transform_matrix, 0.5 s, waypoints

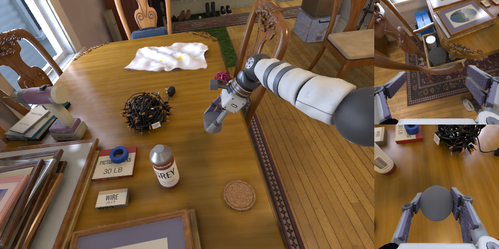R 507 -488 80, 54 -14 -83, -25 -97 0, 60. L 364 313 268, 60 -14 -79, -34 -93 -10, 120. Camera 597 -13 556, -1 -71 -71, -98 14 -12
right matrix: 0.802 -0.249 0.543 0.507 -0.206 -0.969 -0.139 -0.488 0.560 0.000 -0.828 0.080; gripper: 0.060
left matrix: 0.724 -0.344 0.598 0.364 -0.330 -0.934 -0.138 0.313 0.606 -0.097 -0.790 0.268; gripper: 0.120

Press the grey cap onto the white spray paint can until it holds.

right matrix: 0.826 -0.108 0.554 0.554 -0.088 -0.994 -0.063 -0.444 0.557 0.003 -0.830 0.180
left matrix: 0.724 -0.344 0.598 0.364 -0.330 -0.934 -0.139 0.313 0.606 -0.097 -0.789 0.268
